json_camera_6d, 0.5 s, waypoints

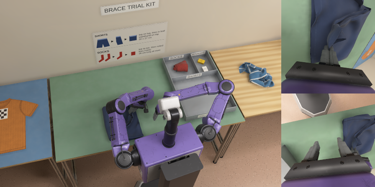R 123 159 1931, -24 63 74, -94 3 -33, 59. L -67 126 2053, -53 61 59, -81 -16 -56, 5. Base. Camera 1770, 1 -60 -80
{"right": {"position": [0.123, 0.159, 1.931], "rotation": [0.230, 0.778, -0.584, -0.942, 0.028, -0.334], "gripper": 0.059}, "left": {"position": [-0.067, 0.126, 2.053], "rotation": [0.249, 0.776, -0.579, -0.813, -0.157, -0.560], "gripper": 0.005}, "base": [0.000, 0.000, 0.000]}

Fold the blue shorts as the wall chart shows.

{"right": {"position": [0.123, 0.159, 1.931], "rotation": [0.230, 0.778, -0.584, -0.942, 0.028, -0.334], "gripper": 0.059}, "left": {"position": [-0.061, 0.129, 2.059], "rotation": [0.250, 0.776, -0.579, -0.724, -0.248, -0.644], "gripper": 0.020}, "base": [0.000, 0.000, 0.000]}
